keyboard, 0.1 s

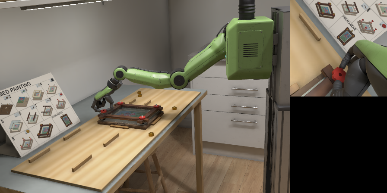R -252 581 1621, 0 100 0, -100 0 2, 16, tips 16 25 106, 17 67 108, 6 45 65, -10 43 57. Base. Camera 648, -2 30 95, 100 7 0

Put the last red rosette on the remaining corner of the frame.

> f3 x15
